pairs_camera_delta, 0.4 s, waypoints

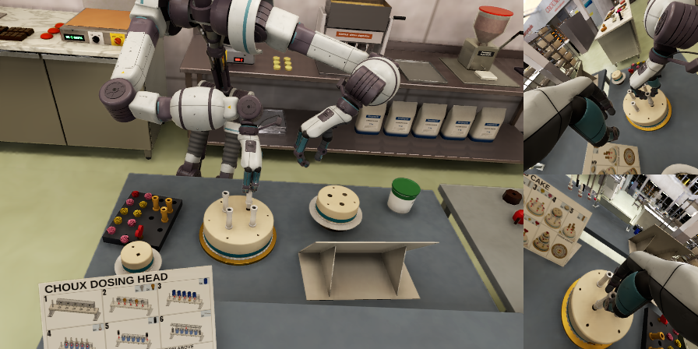R -35 34 1306, -8 79 61, -1 61 -79, 13, tips 22 40 153, 30 73 154, 5 75 155. L 146 -52 1149, -8 79 61, 91 -20 37, 28, tips 21 -34 153, 30 -82 155, 6 -82 155. Base. Camera 1021, 8 -79 -61

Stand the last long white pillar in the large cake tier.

R: position x=-1 y=+14 z=+12 rotation rx=+0.0 ry=+0.0 rz=-0.1 grip=-13 thumb thumb_x=-1 thumb_y=+9 thumb_z=-2 index index_x=+0 index_y=-4 index_z=-1 middle middle_x=+1 middle_y=-6 middle_z=-2 | L: position x=+0 y=+0 z=+0 rotation rx=-0.2 ry=+0.4 rz=+0.3 grip=-1 thumb thumb_x=+0 thumb_y=+1 thumb_z=+0 index index_x=+0 index_y=+0 index_z=-1 middle middle_x=+0 middle_y=+0 middle_z=-1
